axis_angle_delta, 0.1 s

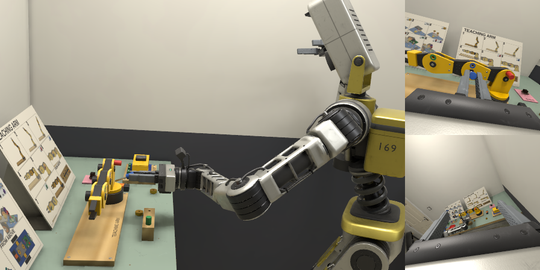R 271 -296 526, 76 64 -7, 59 -74 -31, 110. L 585 340 138, 86 51 0, 51 -86 0, 15. Base. Camera -104 1375 582, 41 -88 -24, -90 -43 7

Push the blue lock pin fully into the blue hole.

left position: 0.1 0.1 0.4; rotation: 0.50 -0.87 0.00 7.8; gripper: 0.0
base: 0.0 0.0 0.0
